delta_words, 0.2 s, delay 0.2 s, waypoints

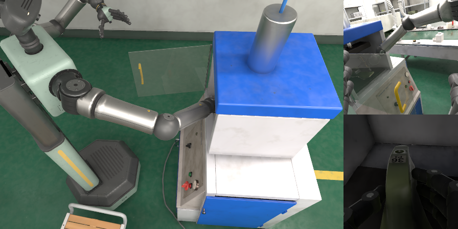R 367 1053 726, 87 46 18, 19 3 -98, 36, tips 0 -26 144, 23 23 146, 0 28 147, -23 33 146. L -300 739 1017, 51 7 -86, -84 27 -47, 126, tips 0 76 145, 23 -74 147, 0 -74 147, -23 -74 147. Camera 1971, -2 83 56, 100 2 0

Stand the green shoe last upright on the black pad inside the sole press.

R up 1 tipleft 1 close 12t500499500i500501500m500501500r500501500 L right 0 tipaway 0
